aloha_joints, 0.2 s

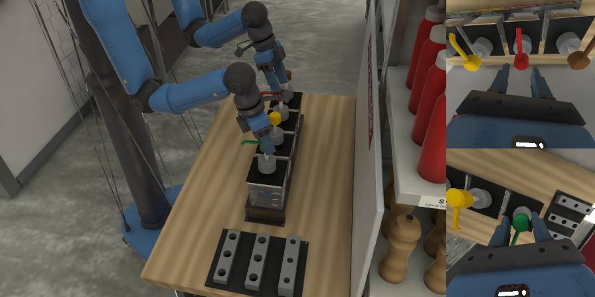R joints 12 6 112 10 -106 141, 493 -265 249, 22 13 -97, 50 -86 0, 45. L joints -33 12 109 -6 -102 16, 490 -20 285, 32 -8 -94, 25 97 0, 45. Torso joints 826. Base. Camera 656 -1042 920, -26 71 -65, 96 26 -10
[-0.571, 0.206, 1.910, -0.108, -1.788, 0.274, 0.48, 0.211, 0.096, 1.950, 0.179, -1.845, 2.468, 0.48, 0.826, 0.000, 0.000, 0.000]

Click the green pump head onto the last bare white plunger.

[-0.571, 0.206, 1.909, -0.108, -1.788, 0.274, 0.48, 0.211, 0.113, 1.981, 0.182, -1.893, 2.477, 0.48, 0.826, 0.000, 0.000, 0.000]
